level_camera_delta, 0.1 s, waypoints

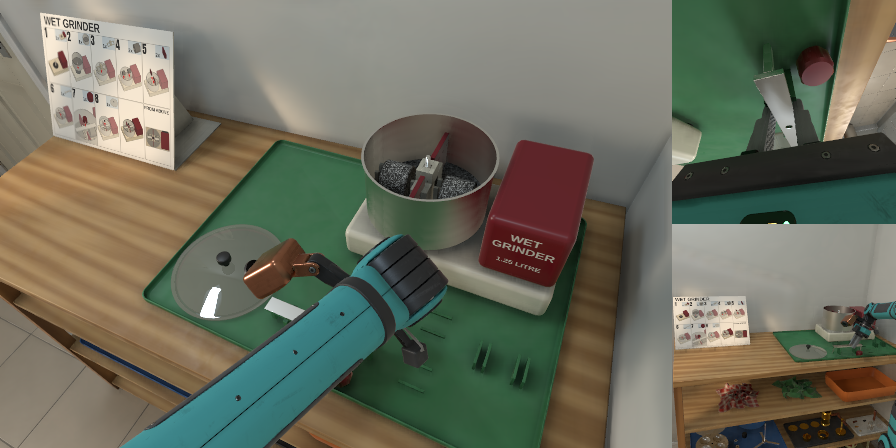R -64 615 323, -41 89 21, -46 0 -89, 23. Base. Camera 667, -8 75 66, 99 10 0

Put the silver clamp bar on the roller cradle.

R502478503500500500477
